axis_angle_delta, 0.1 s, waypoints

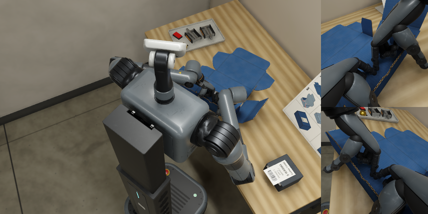R 411 -28 838, -42 11 -90, 84 43 -34, 71, tips 17 -13 122, 29 105 124, 6 44 75, -13 40 67. L 416 54 832, -41 -16 -90, -86 40 32, 75, tips 16 22 117, 28 -96 126, 6 -44 75, -13 -40 66. Base. Camera -396 -409 2219, 39 38 -84, 64 -76 -5

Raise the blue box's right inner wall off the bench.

right position: 0.2 0.0 -1.2; rotation: 0.18 -0.38 0.91 0.4; gripper: 7.1; thumb: 0.0 0.1 0.0; index: 0.0 0.0 0.0; middle: 0.0 0.0 0.0; ring: 0.0 0.0 0.0
left position: -0.4 0.3 -1.5; rotation: 0.20 0.96 -0.20 1.6; gripper: 6.1; thumb: -0.3 -0.5 0.2; index: 0.0 0.1 0.0; middle: 0.0 -0.1 -0.1; ring: 0.0 0.0 0.1
base: 0.0 0.0 0.1
